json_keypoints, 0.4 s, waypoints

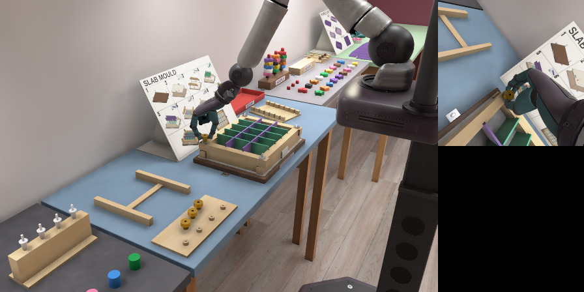R 569 139 947, -1 1 -100, 91 41 -1, 18, tips 12 30 124, 24 63 125, 6 64 125, -10 41 57, -21 41 52. Base. Camera -125 1206 1524, 46 -77 -44, -86 -52 1
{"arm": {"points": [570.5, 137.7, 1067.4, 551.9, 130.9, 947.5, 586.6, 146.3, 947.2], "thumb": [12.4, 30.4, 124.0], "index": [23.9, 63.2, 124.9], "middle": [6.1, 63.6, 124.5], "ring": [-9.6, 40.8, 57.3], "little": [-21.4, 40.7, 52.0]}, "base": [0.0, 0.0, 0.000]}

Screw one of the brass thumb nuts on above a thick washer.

{"arm": {"points": [570.2, 139.8, 1067.7, 558.9, 140.6, 947.7, 581.6, 137.8, 947.7], "thumb": [18.3, 48.7, 118.0], "index": [22.1, 54.9, 122.1], "middle": [6.0, 56.8, 122.3], "ring": [-10.4, 41.5, 56.7], "little": [-21.6, 42.0, 50.7]}, "base": [0.1, 0.2, 0.000]}
